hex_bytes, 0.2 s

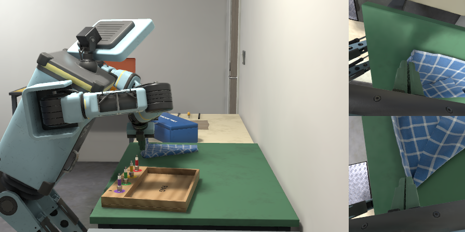R -136 504 1993, 3 86 51, 100 -2 -3, 1. L -132 506 2226, 1 94 -35, 100 -2 -3, 2. Base. Camera 557, 0 18 98, 100 0 0

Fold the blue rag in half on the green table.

84685878883F7F8826FFF7CE8587798407FA7F1F3B800800800
